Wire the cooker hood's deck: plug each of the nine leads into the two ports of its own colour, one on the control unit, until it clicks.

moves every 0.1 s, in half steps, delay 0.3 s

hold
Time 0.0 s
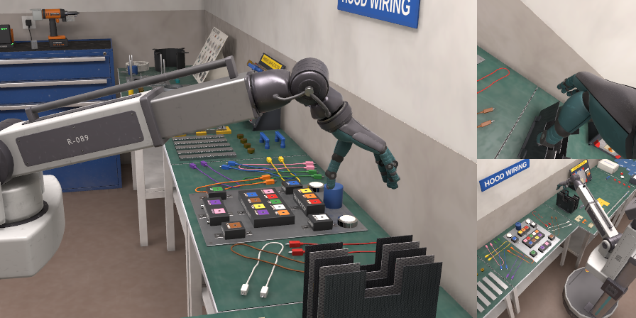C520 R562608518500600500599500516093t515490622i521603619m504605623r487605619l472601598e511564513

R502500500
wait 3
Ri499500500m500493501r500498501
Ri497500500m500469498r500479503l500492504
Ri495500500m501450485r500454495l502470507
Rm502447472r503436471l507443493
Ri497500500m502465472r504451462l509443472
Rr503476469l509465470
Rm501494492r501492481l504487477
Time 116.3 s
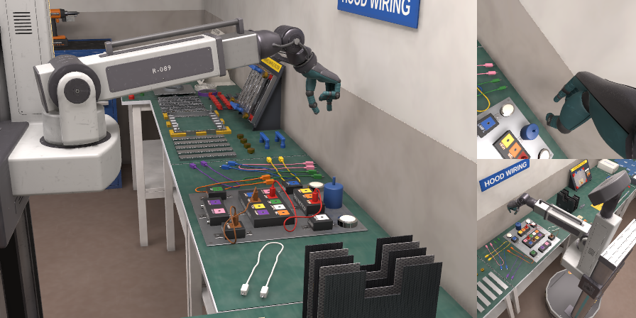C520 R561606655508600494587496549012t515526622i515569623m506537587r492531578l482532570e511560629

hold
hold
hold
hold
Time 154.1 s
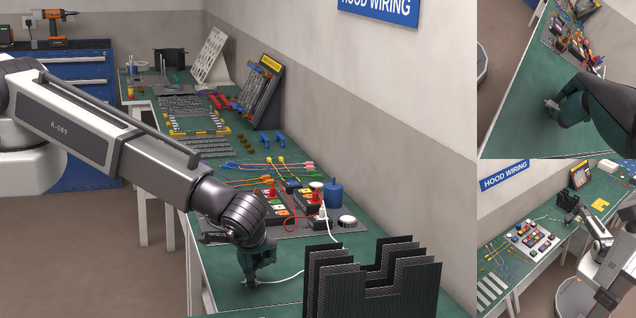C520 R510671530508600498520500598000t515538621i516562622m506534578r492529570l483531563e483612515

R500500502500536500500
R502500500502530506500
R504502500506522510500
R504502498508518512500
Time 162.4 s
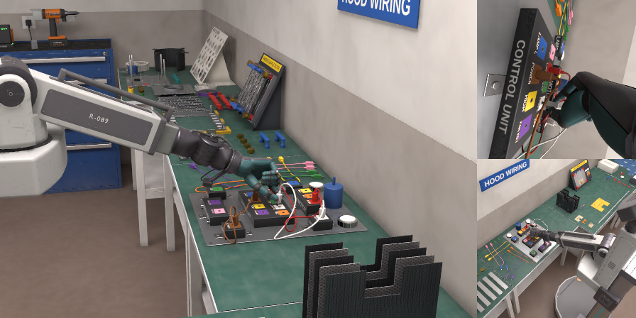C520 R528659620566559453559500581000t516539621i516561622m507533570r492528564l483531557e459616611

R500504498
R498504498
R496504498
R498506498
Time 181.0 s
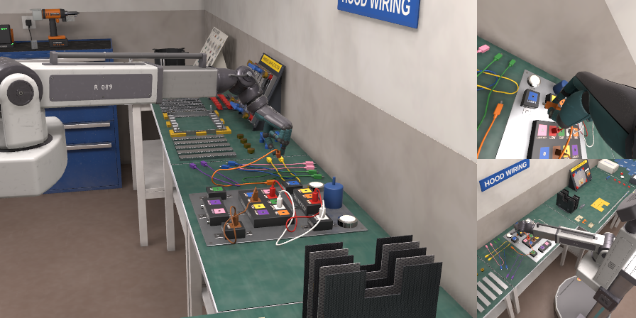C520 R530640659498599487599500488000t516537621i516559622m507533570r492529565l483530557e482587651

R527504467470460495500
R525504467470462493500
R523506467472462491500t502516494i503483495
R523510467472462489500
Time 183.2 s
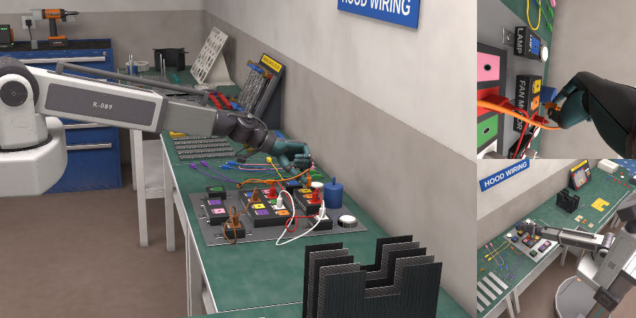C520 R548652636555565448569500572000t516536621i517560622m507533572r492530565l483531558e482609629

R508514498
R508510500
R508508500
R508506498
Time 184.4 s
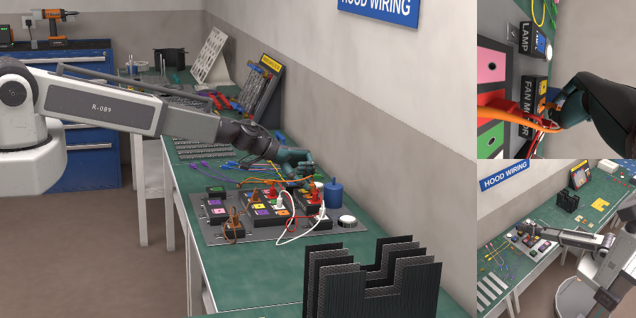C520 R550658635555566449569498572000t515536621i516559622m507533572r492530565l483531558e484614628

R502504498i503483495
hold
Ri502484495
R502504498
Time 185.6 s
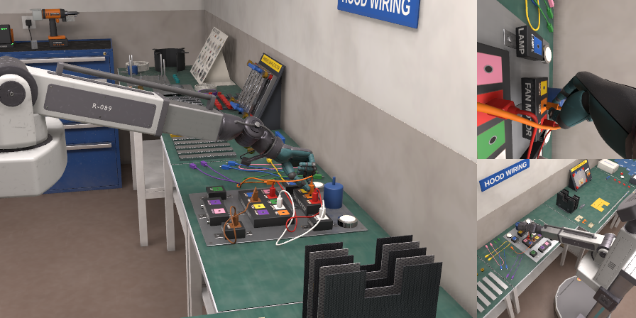C520 R550658635548576456569498572000t515537621i516560622m507533570r492529564l483531557e487611626

R504500496527498529500
R508498494529498529500t501512496
R510498494529500529500t502515495
R508500494527500529500
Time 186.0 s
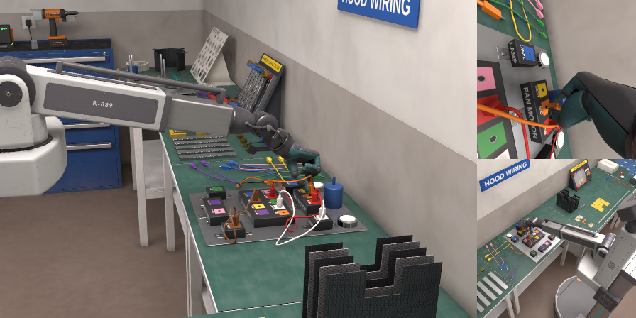C520 R550658635528593474569499572000t515536622i516558622m507533570r492529564l483531557e496604617

R506502494525500527500i502486495
R506502496521500521500
R502502498506500508500
R500502500496500496500
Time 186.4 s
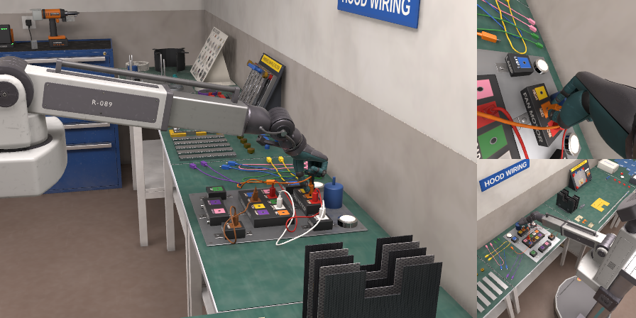C520 R551658635508599494569499572000t514535622i516557621m507533570r492529564l483531557e506602609

R498500502494500494500
R500502500
hold
Rt502512496i501490497
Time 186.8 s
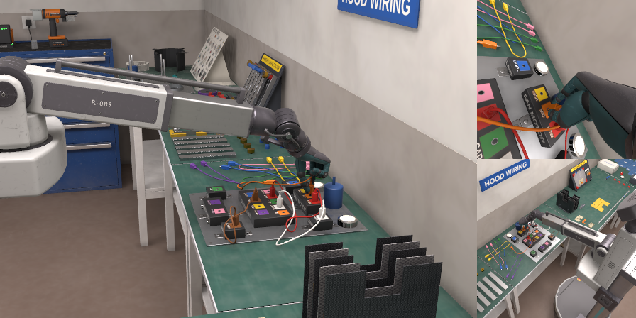C520 R551658635506600495569499572000t514535622i516557621m507533570r492529564l483531557e507602608

Rt502514496i502489497
Rt502515495i502487496
Rt503516494i503485495
hold
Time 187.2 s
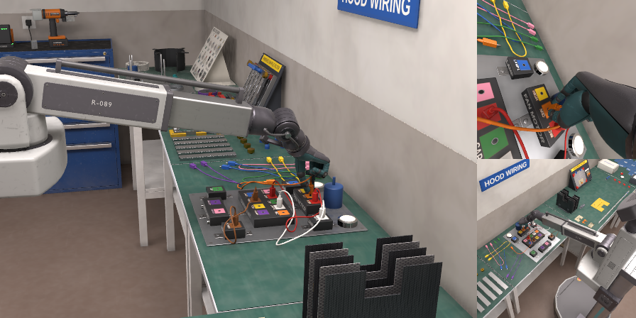C520 R551658635507600494569499572000t514535622i516558621m507533570r492529564l483531557e507602608

hold
Rt504519492i502483494
R502502502t505525489i503477491
R502504502t505526488i503476490
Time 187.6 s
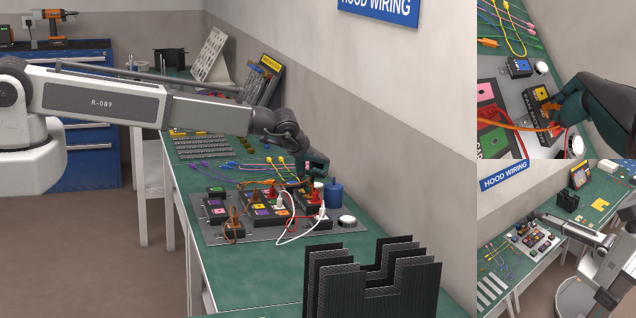C520 R551658635507600494569499572000t513535622i518557621m507533570r492529564l483531557e507602608

R502506500
R502508500t506527488
R500508500
R500508500
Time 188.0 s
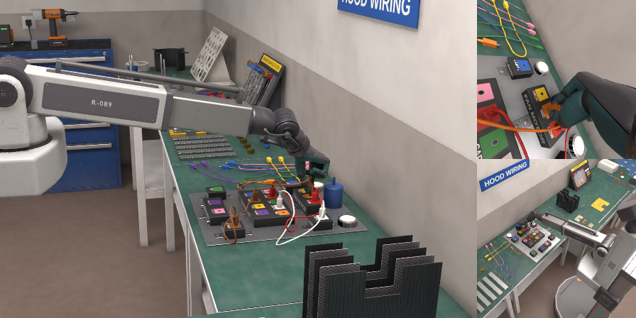C520 R551658635507600494569500572000t512536622i517557621m507533570r492529564l483531557e507603609

R502508498
hold
R502508498
hold
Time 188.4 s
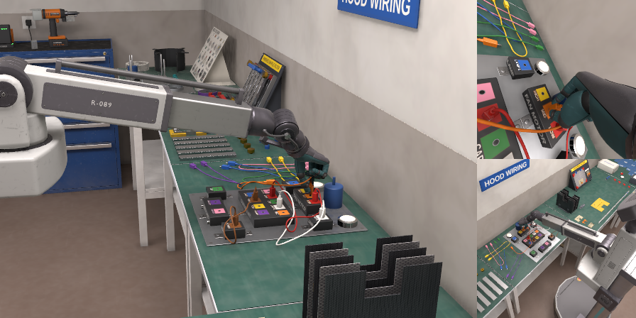C520 R551659635507600494569499572000t511536622i517557621m507533570r492529564l483531557e507603609

hold
R504510500t507530485i505472487
R504512500t508531484i506471486
R502514500t508532484
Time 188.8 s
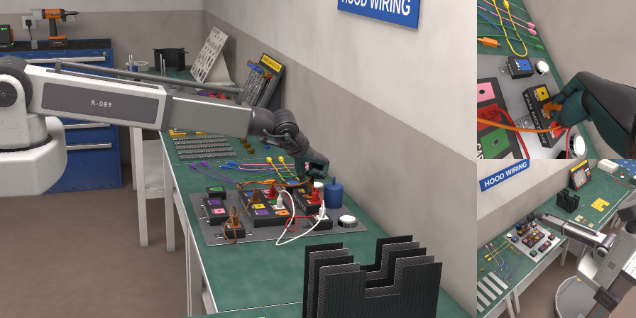C520 R551659635507600494569499572000t511536622i517557621m507533570r492529564l483531557e507603609

R502516502
R500516500
R500516498
R502516496
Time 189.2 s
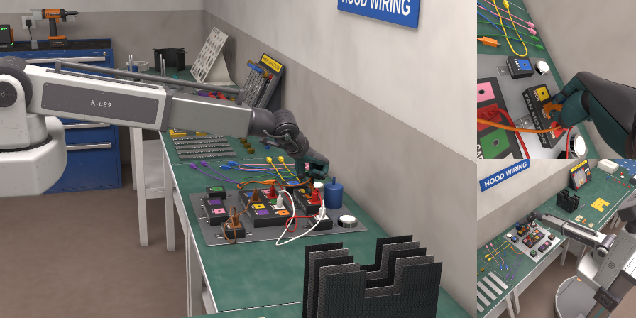C520 R551659635507600494570499572000t510536622i517556621m507533570r492529564l483531557e507604609

R504516496
hold
hold
R502516500
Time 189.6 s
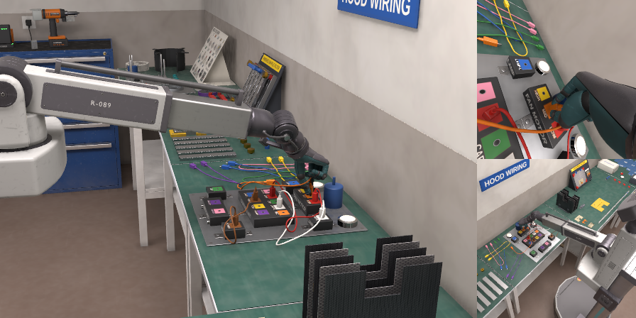C520 R551659635507600494570499572000t510536622i517556621m507533570r492529564l483531557e507604609

hold
hold
R502512498t509531485r499500499
R502508498t508522490i503481492m500500504r499500502l500500502
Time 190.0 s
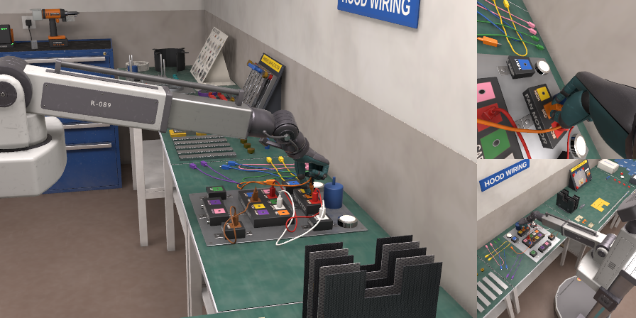C520 R551660635507600494570499572000t509536622i517556621m507533570r492529564l483531557e507604609

R504504498t506505497i500499499m500501511r499499506l500500505
R502502500t506492500i498512502m500502510r499501511l500501511
R502500500t505489500i496513501m499502513r500501507l500501508
R502498498t504488501i497512501m499504513r500501504
R500492498t502491500i499505500m499506513r500501503l500501502
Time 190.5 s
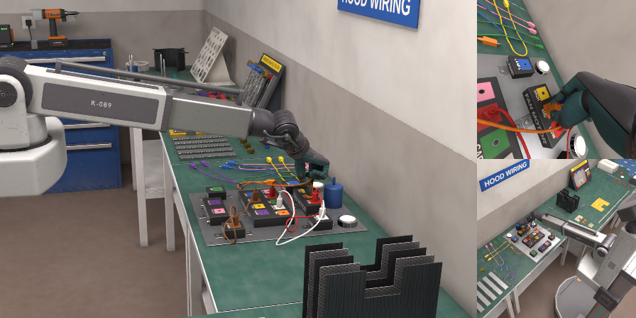C520 R551659635507600494570499572000t511536621i518558622m507532575r492529568l482530560e507604609

R500486500t501494500i499500500m499506510l500501502
R500476500i500498500r500501503l500501502
R502468500t499498500l500501503
R502466498t499502500m501500500
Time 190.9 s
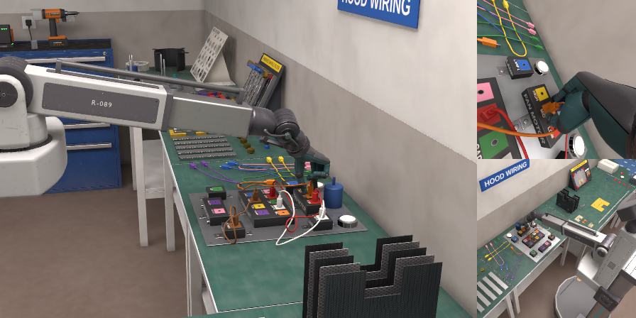C520 R551658635507600494569499572013t516525622i515571623m506535586r492530575l482531567e507603609

R502470498t499504500m501499498l500500502
R500482498t499504500m500498497
Rm500498496
hold
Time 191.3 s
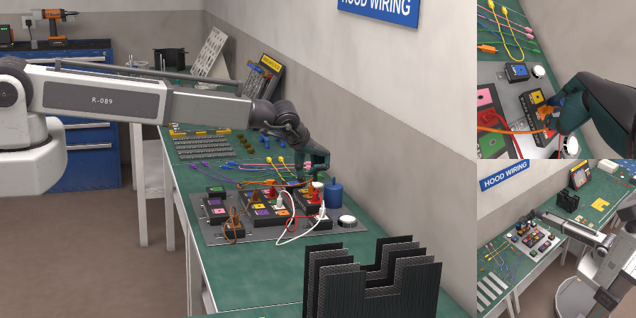C520 R551651635507600494569499572016t516523622i515569623m506539591r492531578l482533570e507596609

Rm500499498
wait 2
R500478502506506502500
R496460504514514501500
R490460508522522503500
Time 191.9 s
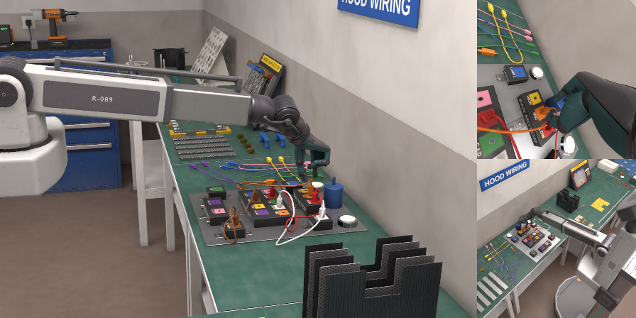C520 R551650635507600494569499572012t515526622i515569623m506537587r492531579l482532570e507595609

R488472510528528503500
R490492510526526501500
R492508506520520501500
R496510504512510500500
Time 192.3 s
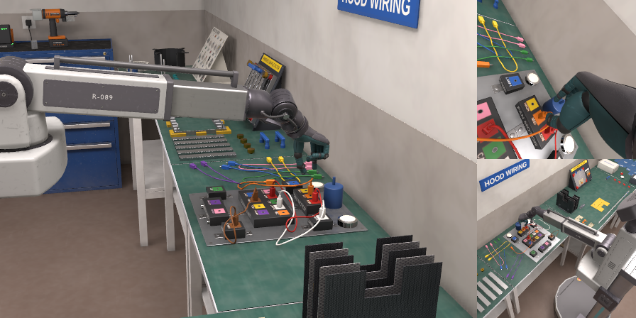C520 R549643637505600506578493563012t515526622i515569623m506537587r492531579l482532570e502591607

hold
R502502498500500500500
hold
hold
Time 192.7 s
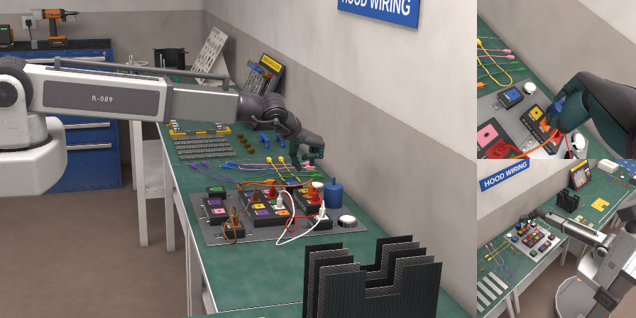C520 R548643639506598517585486551012t515526622i515569623m506537587r492531579l482532570e499594606

Rt515507501i500508500m500502503r500501501
Rt538523494i499537495m498522527r499506514l499501505
Rt549542480i506558482m497572534r494546539l491520526
Rt535555464i509555474m496597512r492584529l482558529
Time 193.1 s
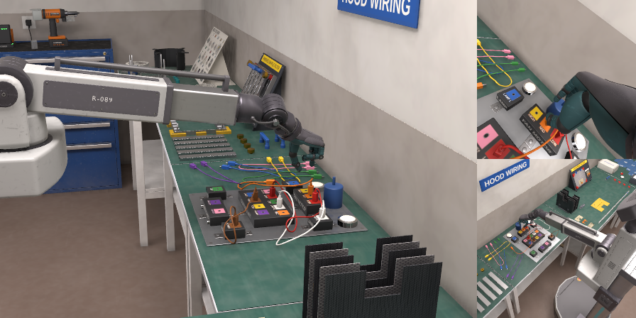C520 R548643639506598517585486551012t516526622i515569623m506537587r492531579l482532570e499594606

Rt502558457i510534476m500586483r492594501l479578507
Rt488539470i507514487m502546476r497562482l486562489
Rt493516485m502510492l493530485
Rt499501499i501488510m501492507r501508493l499509493
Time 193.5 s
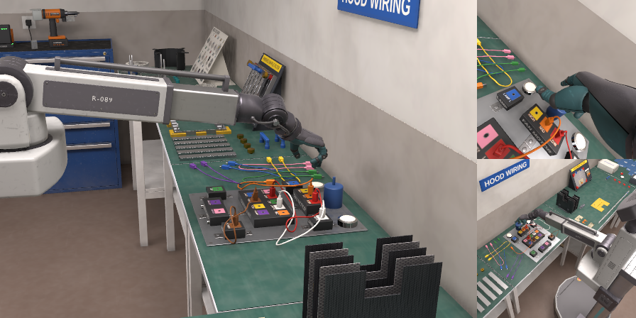C520 R548643639506598517585486551035t570575597i522630604m502619619r484593618l468569602e499594606

Rt501488512i497440521m500456522r501483511l501496503
Rt493478521i494405496m501408505r504432517l507464516
Rt480470522i494415470m501400468r508400486l516428503
Rt477478514i496455461m501433455r508416457l519425476
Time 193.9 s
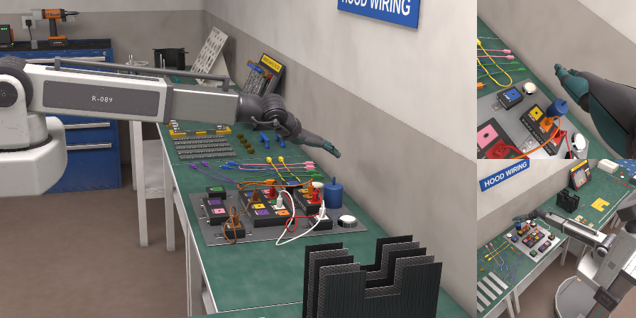C520 R548643639506598517585486551019t561600576i526629603m504638608r483636599l459615587e499594606

Rt483487507i498486475r505458456l508451466
Rt494494502i499496489l508482472
Rt498497500i500498495m500498492r500498491l506497488
R502504500t499497500r500499495l502499494
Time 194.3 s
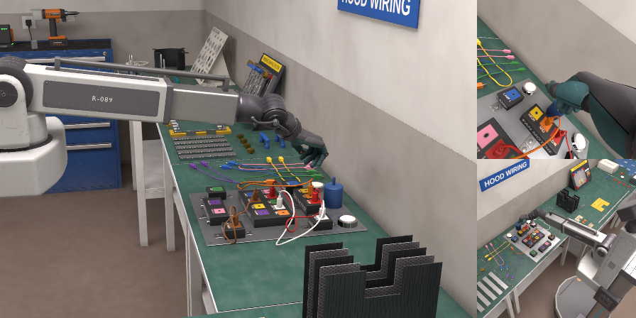C520 R548643639506598517585486551000t539571600i520534581m505532585r491531585l474536585e499594606

R502526500i500500499l501500498
R500550500l501500499
R500566500
R502570500
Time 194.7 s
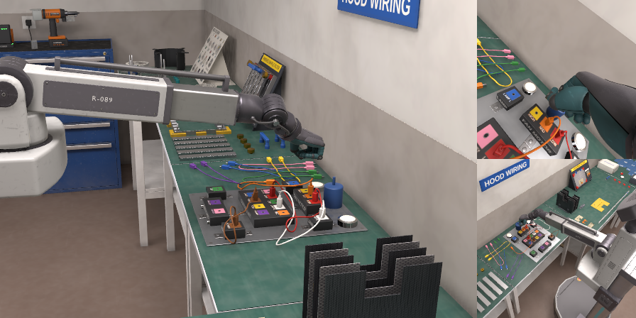C520 R548644639506598517585486551000t535567601i519531574m506529576r492526570l481529566e499594606

R502558498
R502542498
R500528498
R500522500
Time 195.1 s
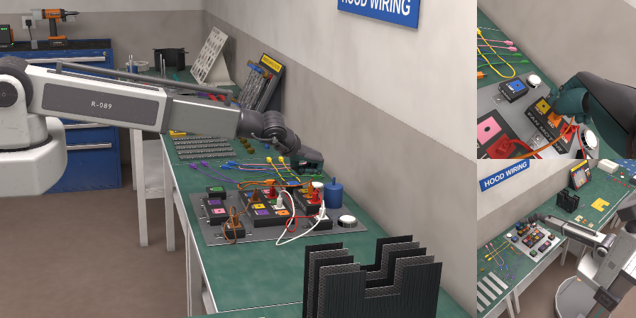C520 R548658639506598517585486551000t536565602i519531574m506529575r492526569l481528565e500608607

R500522498
R500526498
R502530498
R502526500
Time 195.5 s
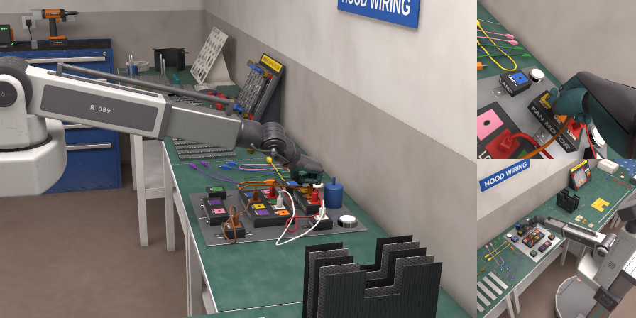C520 R548662639507598517585485551000t536565602i519531574m506529571r492526568l481528565e500610607

R500528500r500500501
R500530500m499500508r500500502
hold
Rm498500509
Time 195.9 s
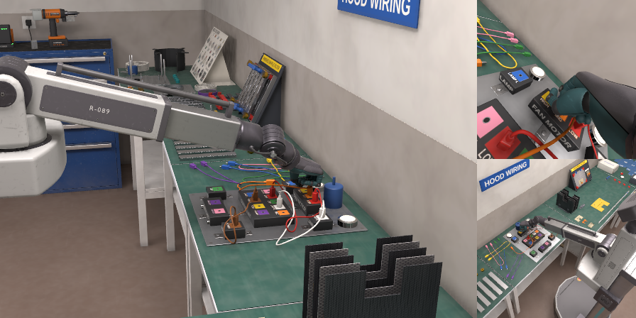C520 R548664639508598516585485551000t536565602i519531574m506528568r492526566l481528564e500612607

R500526502m498501508r500500506
Rm498501509
Rm499502510
Rr500500506
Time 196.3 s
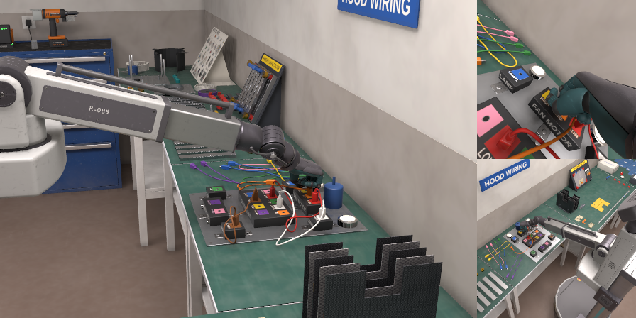C520 R548664638508598516585485551000t536565602i519532574m506528570r491526564l481528564e500612607

Rm499502510r500500506
Rm499503510r500500506
R498526502m499503510r500500507
Rm499503509
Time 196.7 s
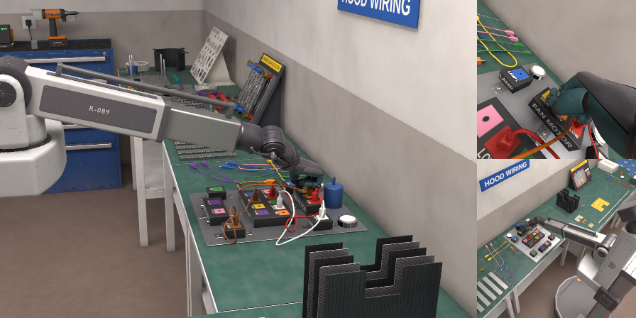C520 R548664639507598516585485551000t536565602i519532574m505528572r491527566l481528565e500612607

R500526502
R502526500m500502508r501499506
R500526498
R498526496m500501507r500498504
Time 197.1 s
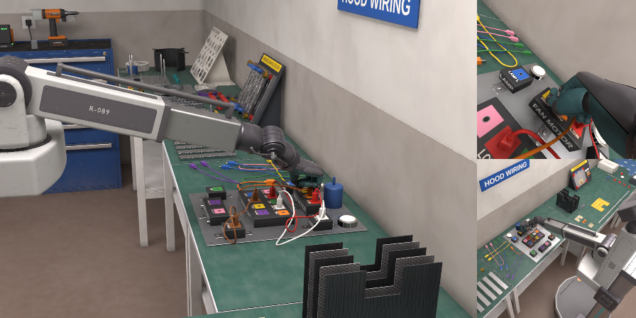C520 R548665639507598516584485551000t536565602i518532574m505529575r491527569l481528565e500612607

R496526498r500499502
Rr500498501
Rm500500506r500499499
Rr500499498
